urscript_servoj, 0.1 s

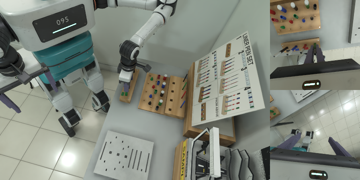R joints -17 133 38 133 -50 73 -123, 297 -224 262, 0 0 -100, 0 -100 0, 128. L joints 95 39 -102 117 -90 81 -67, 385 136 101, 0 0 -100, 58 -82 0, 12. Torso joints 366. Base. Camera 747 -195 817, -38 41 -83, 66 75 7
servoj([-0.2916, 2.3131, 0.6599, 2.3231, -0.8750, 1.2734, -2.1384]) # right
rq_move(0) # right
servoj([1.6612, 0.6779, -1.7785, 2.0385, -1.5726, 1.4051, -1.1734]) # left
rq_move(232) # left
set_torso([0.366])
set_base([0.000, 0.000, 0.0000])

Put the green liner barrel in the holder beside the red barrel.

servoj([1.6568, 0.6760, -1.7812, 2.0365, -1.5798, 1.4027, -1.1723]) # left
rq_move(255) # left
set_base([0.000, 0.000, 0.0003])
